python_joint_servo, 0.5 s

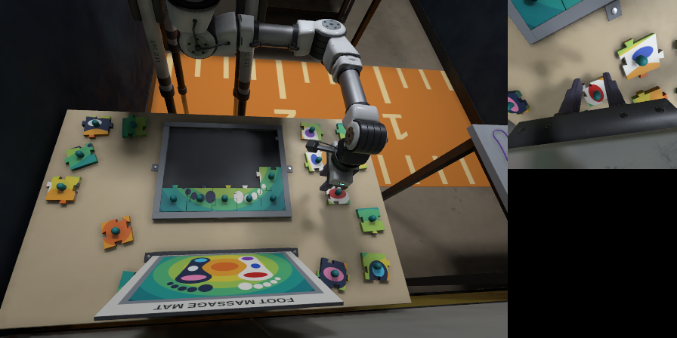R joints -94 91 82 99 87 97 94, 610 360 75, 1 -1 -100, -99 17 -1, 36. Torso joints 554. Base. Camera 880 69 711, -43 13 -89, 5 99 12
arm.servo_j([-1.639, 1.595, 1.429, 1.728, 1.513, 1.700, 1.645])
arm.gripper.move(0.036)
torso.move(0.554)
base.move(0.000, 0.000, 0.000)

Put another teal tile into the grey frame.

arm.servo_j([-1.583, 1.589, 1.462, 1.498, 1.551, 1.674, 1.732])
